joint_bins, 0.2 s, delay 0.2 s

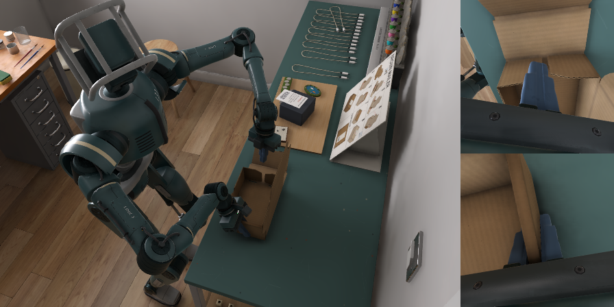R joints 73 31 -104 110 -142 74 -88, 460 -86 22, 48 0 -88, 0 -100 1, 9. L joints 98 47 -112 108 -86 66 -51, 435 178 101, 1 -13 -99, 94 -32 5, 0. Torso joints 398. Base. Camera 700 -740 1220, -26 61 -75, 94 34 -5

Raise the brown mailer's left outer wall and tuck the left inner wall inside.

127 128 127 127 127 127 128 16 126 146 128 127 128 129 54 0 130 128 128 128
